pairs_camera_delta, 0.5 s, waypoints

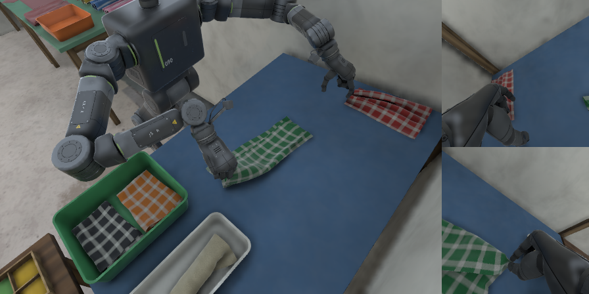R 22 80 742, 11 61 79, 59 60 -55, 0, tips 15 36 125, 17 51 125, 6 45 64, -10 42 57, -22 41 52. L 427 -204 900, 12 61 79, -85 -35 40, 48, tips 15 -4 124, 15 -89 125, 6 -44 74, -10 -41 66, -21 -39 59. Base. Camera 740, -12 -61 -79

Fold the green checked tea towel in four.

R: position x=-15 y=-3 z=+21 rotation rx=+0.0 ry=+0.0 rz=+0.1 thumb thumb_x=+1 thumb_y=+9 thumb_z=-3 index index_x=+1 index_y=-8 index_z=-3 middle middle_x=+0 middle_y=+0 middle_z=+0 ring ring_x=+0 ring_y=-1 ring_z=+1 little little_x=+1 little_y=+0 little_z=+0 | L: position x=+0 y=+0 z=+0 grip=+1 thumb thumb_x=+0 thumb_y=+0 thumb_z=+0 index index_x=+0 index_y=+0 index_z=+0 middle middle_x=-1 middle_y=+0 middle_z=+0 ring ring_x=+0 ring_y=+1 ring_z=+0 little little_x=-1 little_y=-1 little_z=-1 | base forward=+0 left=+0 turn_left=+0.0
